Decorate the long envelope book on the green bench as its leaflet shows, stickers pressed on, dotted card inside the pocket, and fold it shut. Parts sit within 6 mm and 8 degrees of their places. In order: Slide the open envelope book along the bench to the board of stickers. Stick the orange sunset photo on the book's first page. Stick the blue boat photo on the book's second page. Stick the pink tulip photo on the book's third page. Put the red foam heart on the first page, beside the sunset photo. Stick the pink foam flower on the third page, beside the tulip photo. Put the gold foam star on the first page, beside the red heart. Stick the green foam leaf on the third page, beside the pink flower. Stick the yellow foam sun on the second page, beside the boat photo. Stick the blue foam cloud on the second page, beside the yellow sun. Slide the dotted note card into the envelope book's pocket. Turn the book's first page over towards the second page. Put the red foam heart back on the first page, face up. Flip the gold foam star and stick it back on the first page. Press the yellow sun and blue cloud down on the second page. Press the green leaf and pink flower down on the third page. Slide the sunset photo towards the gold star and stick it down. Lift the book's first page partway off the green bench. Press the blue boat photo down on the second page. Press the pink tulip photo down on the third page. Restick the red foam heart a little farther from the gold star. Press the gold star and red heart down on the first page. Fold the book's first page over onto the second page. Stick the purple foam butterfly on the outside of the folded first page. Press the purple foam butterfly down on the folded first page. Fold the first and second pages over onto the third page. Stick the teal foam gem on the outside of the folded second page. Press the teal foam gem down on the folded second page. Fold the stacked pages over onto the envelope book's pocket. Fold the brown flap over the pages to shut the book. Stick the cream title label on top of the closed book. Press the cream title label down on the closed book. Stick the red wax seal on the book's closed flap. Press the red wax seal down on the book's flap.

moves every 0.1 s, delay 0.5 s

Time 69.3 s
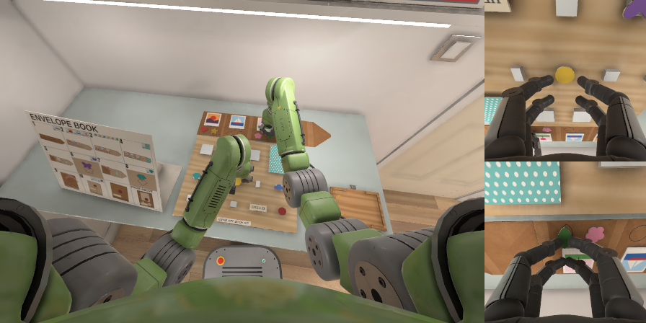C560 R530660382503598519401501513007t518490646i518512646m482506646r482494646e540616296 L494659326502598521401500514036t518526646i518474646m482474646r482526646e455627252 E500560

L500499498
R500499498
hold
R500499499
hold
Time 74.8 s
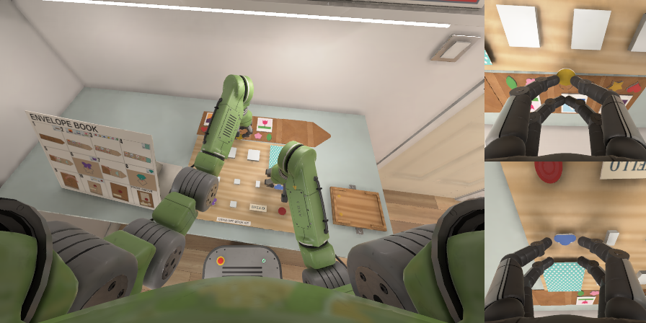C560 R534659320502598520401500513040t518472647i518528647m482528647r482472647e549630239 L496653379502598518401500512015t518515647i518483646m482494645r482506645e469610297 E500560

L500501499t500495498i500507497m500505498r500496498
Lt500497498i500505498m500502499r500498499
hold
L500502498t500496499r500497499
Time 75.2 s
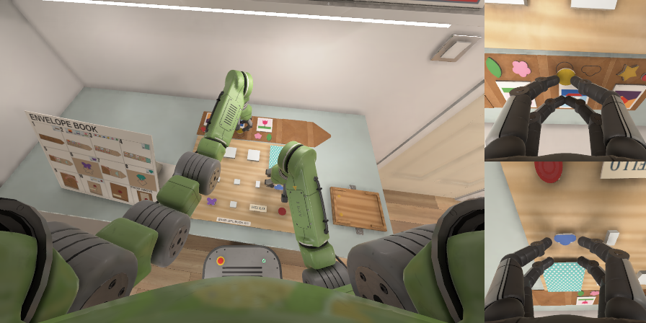C560 R534659320502598520401500513040t518472647i518528647m482528647r482472647e549630239 L497659386502598519401500512015t518515647i518483646m482494645r482506645e470607302 E500560

L501506496m500503499
L502509496
L501508497
L500506498
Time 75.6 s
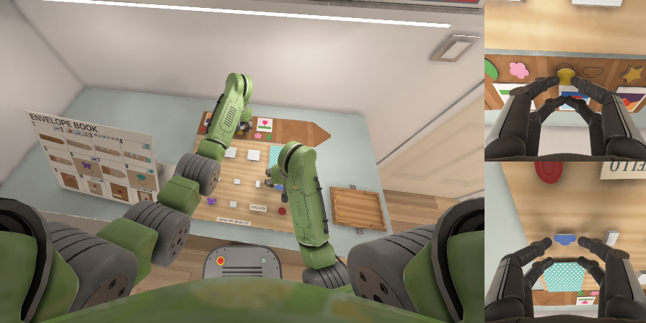C560 R534659320502598520401500513040t518472647i518528647m482528647r482472647e549630239 L497660387502598520401500512016t518515646i518483646m482494645r482507645e470608302 E500560

L499506499
L499506499
hold
Lt500495498i500507498m500505498r500495498
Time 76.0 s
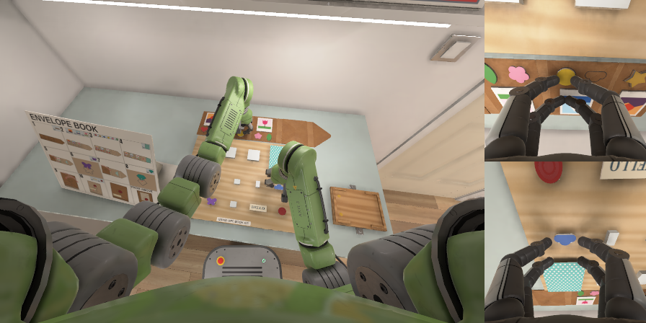C560 R534659320502598520401500513040t518472647i518528647m482528647r482472647e549630239 L498663386502598520401500512016t518515647i518483646m482494646r482507646e470609301 E500560

Lt500494498i500508498m500506498r500494498
Li500509498m500507497r500493497
Rt500507500i500494500m500494500r500506500 L499503499t500495498i500507498m500504498r500496498
R500502500500501500500t500512500i500489500m500488500r500512500 L499500499t500502499i500500499m500494500r500506500
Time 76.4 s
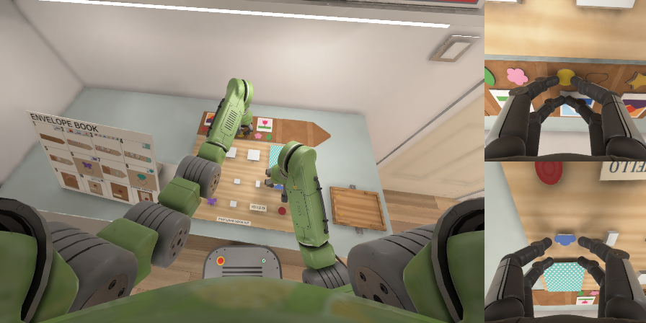C560 R534659320502598520401500513040t518472647i518528647m482528647r482472647e549630240 L498664387502598520401500512016t518515647i518483646m482494646r482507646e470610302 E500560

Rt500513500i500488500m500487500r500513500 L499492499t500510500i500492500m500482501r500517501
Ri500487500m500488500r500513500 L499482499t500513500i500489500m500479501r500521501
Rt500506498i500493498m500495498r500505498 L494475500501499499500i500489501
Rt500509497i500488496m500490496r500509496 L483475503502495498500
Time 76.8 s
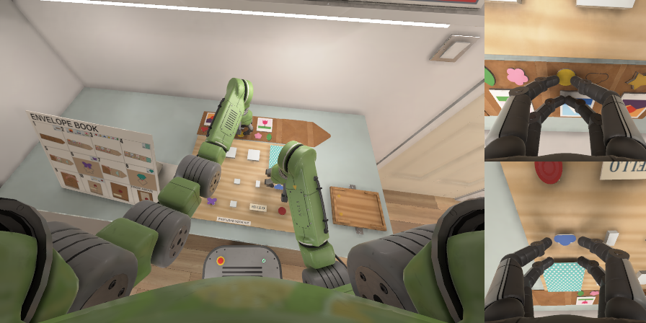C560 R534659320502598520401500513038t518474647i518527647m482527647r482473647e549630240 L498664386502598520401500512016t518515646i518483646m482494646r482506645e470610302 E500560

Ri500487495r500508496 L471480508504490497500
L461490511505486496500i500499500
Rr500503499 L456497513505484495500
L454499513506483495500
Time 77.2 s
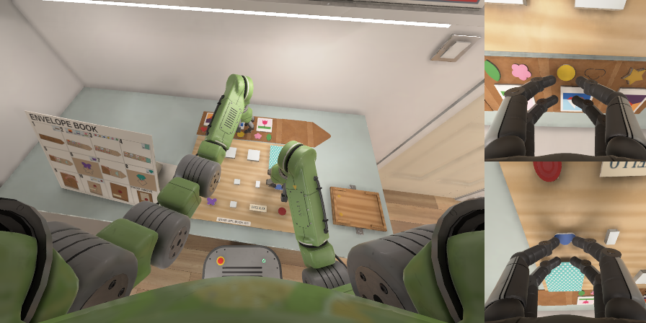C560 R534659320502598520401500514019t518484647i518518648m482514647r482486647e549630239 L497659386503598520401500512033t518525646i518476646m482478646r482522646e470609301 E500560

L454499513506483495500
L455499512506483495500
L458500512506484495500
L462503511506485496500
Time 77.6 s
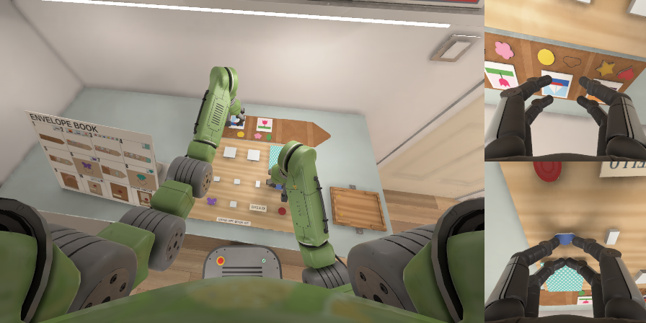C560 R534659320502598520401500514019t518484647i518519647m482507644r482493643e549630239 L484653390504596526400505497040t518528646i518472646m482472646r482528646e464610301 E500560

L472510508504489497500
L485520503
R500501498 L495524500501499500500
R500500498 L499520499
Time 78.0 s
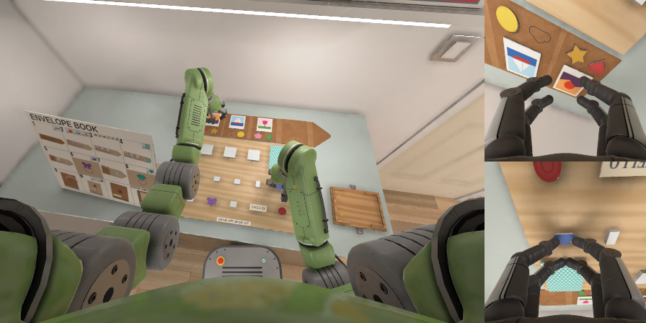C560 R534659320503598520401500514019t518484647i518518647m482507644r482493643e549630239 L465652396504594535405514473040t518528646i518472646m482472646r482528646e456613300 E500560

R500499498 L500512499
R500498498
R498492501 Lt501501501
R496484505 L501504499
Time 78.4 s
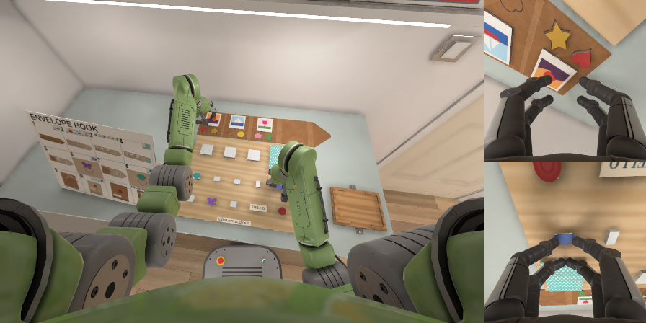C560 R534659320503598520401500514019t518484647i518518647m482507644r482493643e549630239 L455659399503592539410519462040t518528646i518472646m482472646r482528646e451616299 E500560

R489483516 Lt501502502
R478490531
R470496542 Lt501503502
R467498545
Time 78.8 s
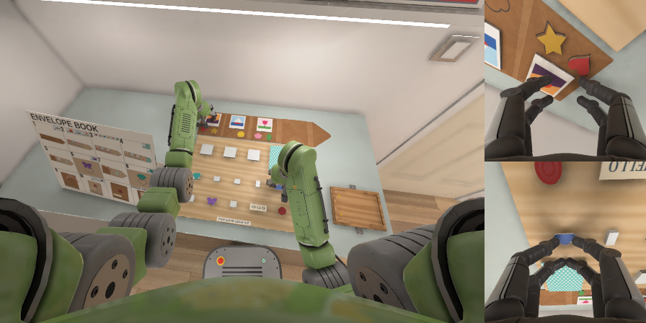C560 R534658320503598520401500514018t518484647i518518647m482507644r482493643e549630240 L455662400502592540410519462039t518527645i518472646m482472646r482528646e451617299 E500560

R467499545500500500500
R467499545 Lt500503501
R466499545
R466499545 Lt500504501
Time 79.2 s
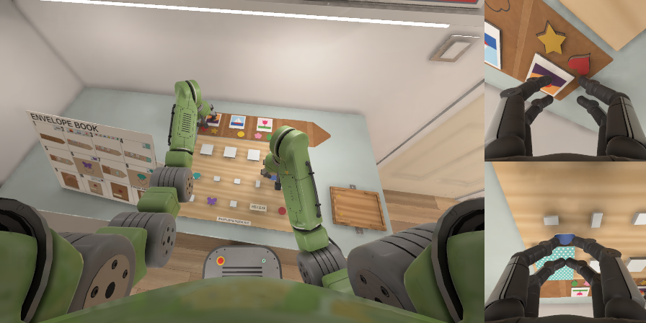C560 R527653330503598520401500514018t518484647i518518647m482507644r482493643e546627249 L455662400502592540409518462039t518527646i518472646m482472646r482528646e451617299 E500560

R467499545
R467499545
R467499545
R467499546502499501500
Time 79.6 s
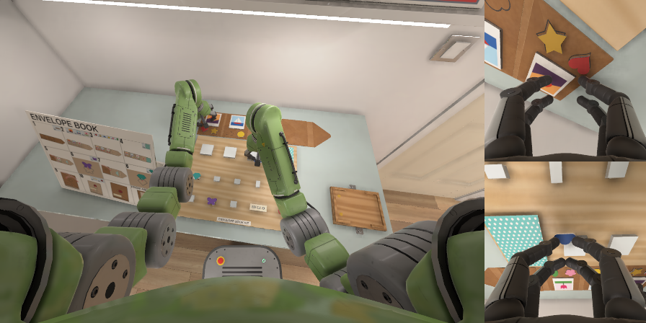C560 R513653349504598518401501514018t518484647i518518647m482507644r482493643e538624270 L455662400502592540409518462039t519527647i518472646m482472646r482528646e451617299 E500560

R469501542
R474505536
R482512525 Lt501505501
R490519514
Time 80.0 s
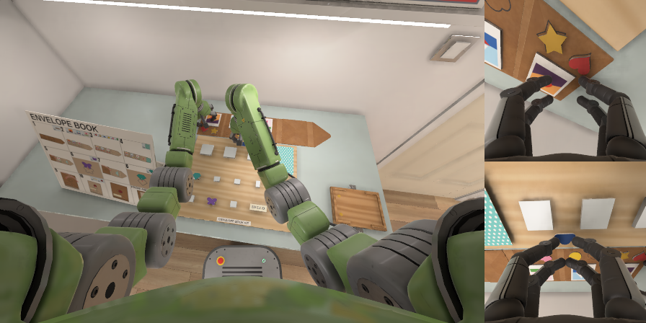C560 R499653368504598518401501514018t518484647i518518647m482507644r482493643e528618288 L455662400502592540409518462040t518527647i518472646m482472646r482528646e451617299 E500560

R497518505
R500509500 Lt500505502
R501502499
hold
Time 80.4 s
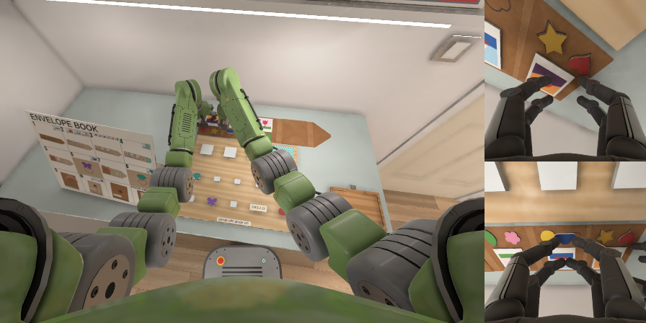C560 R486655385504598519401501513018t518485647i518518647m482507644r482493643e518604305 L455662400502592540410518462039t518527646i518472646m482472646r482528646e451617298 E500560

hold
Lt500505501
hold
R501501500
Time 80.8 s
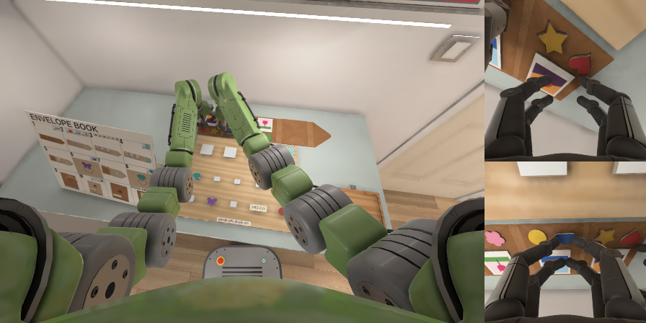C560 R485660387503598519401501513018t518485647i518518647m482507644r482493643e517604305 L455662400502592540410518462040t519527646i518472646m482472646r482528646e451617298 E500560

Lt501506501
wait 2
R499503501500501500500
R498507503500503500500
R498508502 Lt500506502
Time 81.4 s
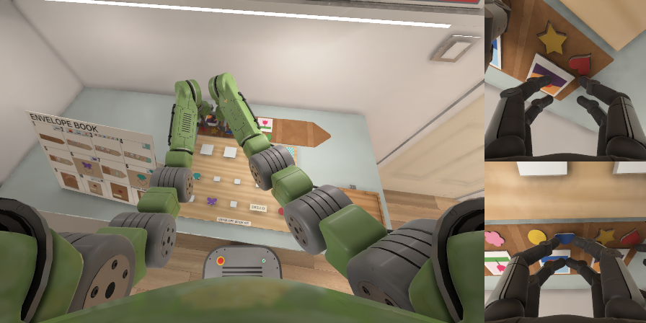C560 R485660387503598520401500513018t518485647i518519647m482507644r482493643e517605305 L455662400502592540410518462040t518527646i518472646m482472646r482528646e451617299 E500560

R499506500
R500506499
R501506499
R501507499
hold
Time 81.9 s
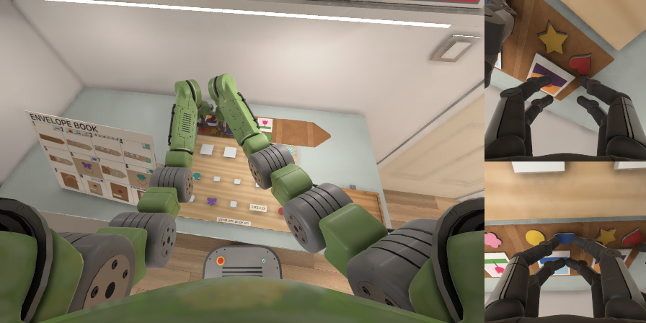C560 R485662388503598520401500515018t518484647i518519647m482507644r482493643e517604306 L455662400502592540410519462040t519528646i518472646m482472646r482528646e451617298 E500560

hold
R501503499t500505498i500492497m500503501r500497501 L500502499
R501497499t500486501i500511501m500522505r500478505 L500497499t501506501
R501488499500500500500t501469501i500533501m500544504r500456504 L500488499
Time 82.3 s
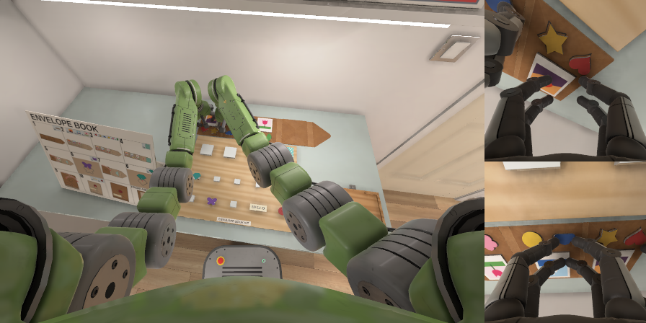C560 R484663388503598520401500516018t518484647i518518647m482507644r482493643e516603307 L455662400502592540410519462040t518528647i518472646m482472646r482528646e451617299 E500560

R503478498t500460500i500540499m500547501r500453501 L500477496500501500500
R512473491501500500500t500470498i500531498 L501468488499505501500t500497499
R522475482502500500500 L501466478498509503500t500495499
R531485477503500500500i500506499m500508498r500494499 L501468470497514505500
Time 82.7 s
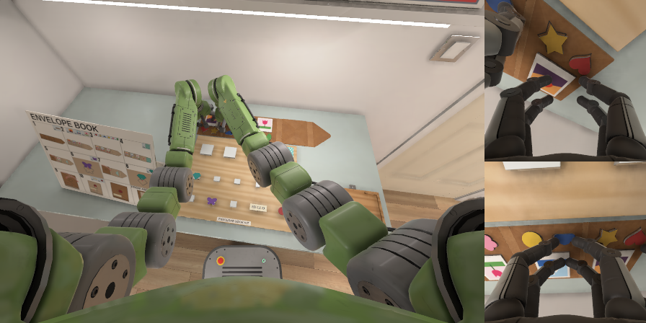C560 R484663388503598519401500516019t518484647i518518647m482508644r482492644e517603307 L455662400502592540410519462041t518529647i518472646m482472646r482528646e451617299 E500560

R536495474503500499500m500503500 L501471466495517506500
R538500474503499498500m500501500 L501474465494517506500
R538500474503500499500 L501474465495517506500
R538500474503500499500 L501474464495518506500
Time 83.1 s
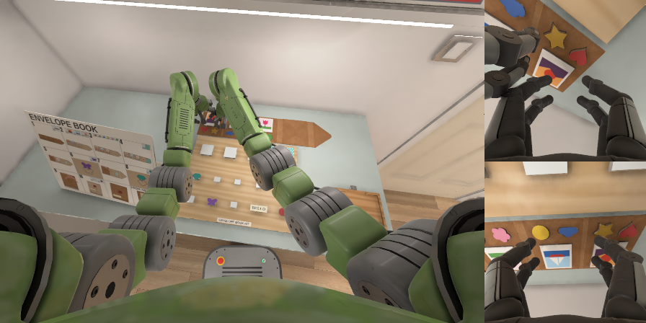C560 R489654384503598521401499516098t518443647i518557647m482557647r482443647e520607302 L455650395503592538407517468043t519531647i518472646m482472646r482528646e451616296 E500560

R538500473503500499500 L501475465494518506500
R537500473503500498500 L501483472495514505500
R538500474503500498500 L501491481496510503500
R538501474503500499500 L500497490
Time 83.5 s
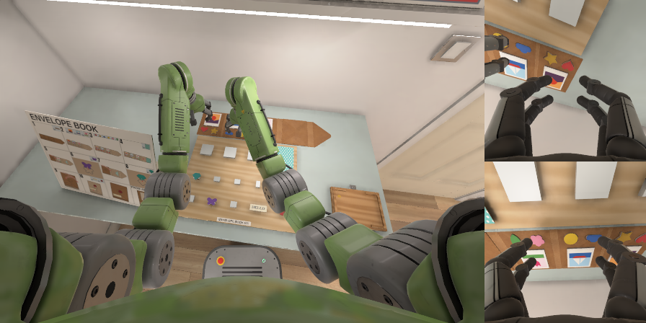C560 R502652376503597526401499515102t518441647i518558646m482560647r482441646e527616293 L455640382504594533401509487041t519529647i518472646m482472646r482528646e451615293 E500560

R537501474503500499500
R537501474503500499500
R536502474503500499500 L500499499500500501500
R529507479503500499500
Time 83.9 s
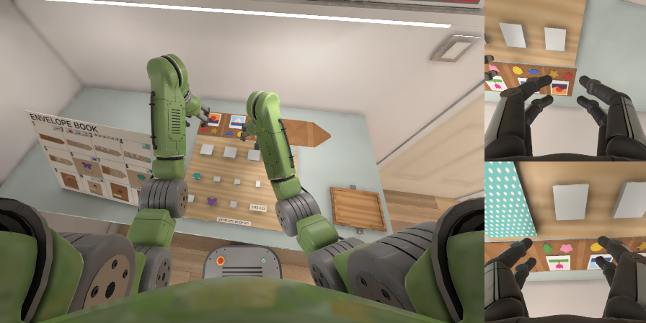C560 R517652365504595531401499514102t518441647i518559646m482559646r482441646e536624281 L455632370504596527400501510041t519529647i518472646m482472646r482528646e451611287 E500560

R520513485
R510516492
R503515498500500499500 L500500500
R501510500
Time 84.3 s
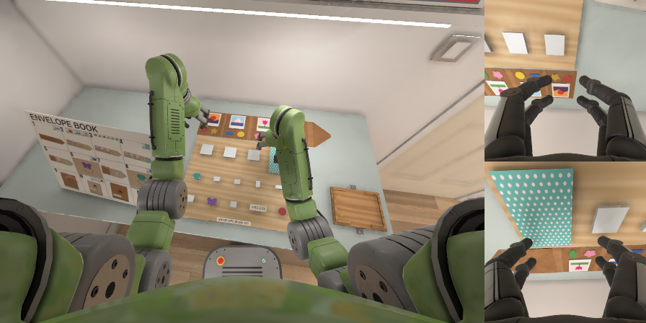C560 R535652353504593537401499514102t518441647i518559646m482559646r482441646e544631263 L455631368504597525401500512041t519529647i518472646m482472646r482528646e451610286 E500560

hold
hold
R500499498
hold
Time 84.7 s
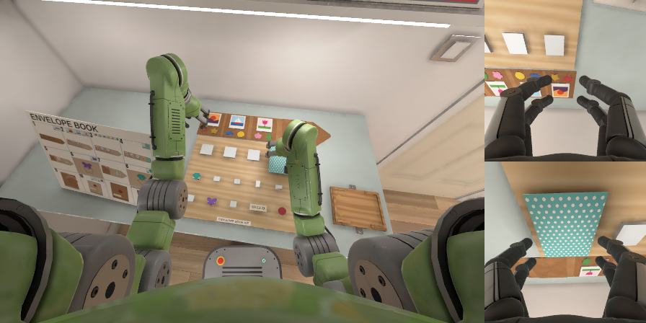C560 R540658350505592538401500514102t518441647i518559646m482559646r482441646e546634257 L455631368503597525401500512041t519529647i518472646m482472646r482528646e451610286 E500560

hold
R499499499
hold
hold
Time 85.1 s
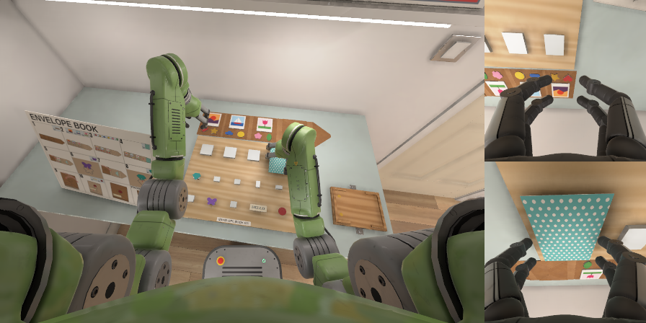C560 R540659349505592538401500514102t518441647i518559646m482559646r482441646e546634256 L455631368503597525401500512041t519529647i518472646m482472646r482528646e451610286 E500560

hold
R499500501500499500500t500506500i500494500m500494500r500506500 L500505507501496498500
R498501503t500512500i500488500m500488500r500512500 L500511516502492497500
R498501503t500512500i500488500m500488500r500512500 L499517525503488496500
Ri500488500m500488500r500512500 L499521530504485495500
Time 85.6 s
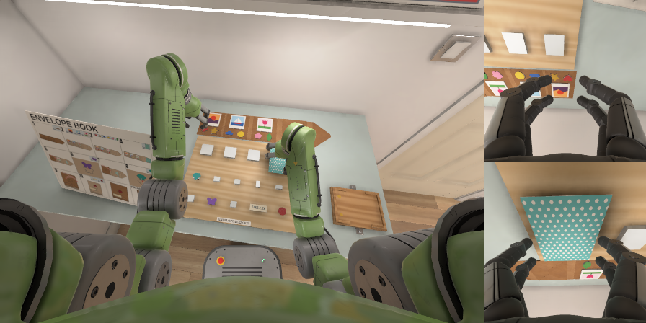C560 R540659349505592538401500514102t518441647i518559646m482559646r482441646e546634256 L455631368503597525401500512041t519529647i518472646m482472646r482528646e451610286 E500560

Rt500498500i500495500m500496500r500504500 L499522533505483494500
Rt500502500i500490500m500491500r500509500 L499522533505482495500
Rt500505500i500488500m500490500r500510500 L500522533506482495500
Rt500507500i500488500m500490500r500510500 L501523533506483494500
